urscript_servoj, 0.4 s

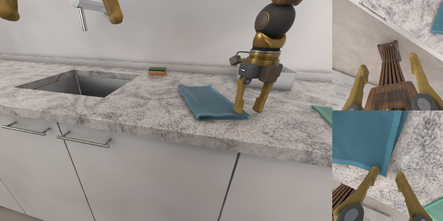R joints 140 29 -18 111 -21 -22 10, 377 -445 1017, 0 0 -100, -39 -92 0, 44. L joints 122 2 75 83 123 82 -105, 426 -59 1226, 0 0 -100, 0 -100 0, 100. Torso joints 534. Camera 169 -47 1206, 76 -46 -47, -52 -86 1
servoj([2.4386, 0.5093, -0.3221, 1.9361, -0.3740, -0.3849, 0.1687]) # right
rq_move(144) # right
servoj([2.1270, 0.0311, 1.3099, 1.4478, 2.1418, 1.4324, -1.8385]) # left
rq_move(0) # left
set_torso([0.534])

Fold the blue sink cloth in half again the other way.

servoj([2.5019, 0.5593, -0.3773, 1.9304, -0.4331, -0.4147, 0.1462]) # right
servoj([2.1266, 0.0322, 1.3095, 1.4491, 2.1413, 1.4317, -1.8385]) # left
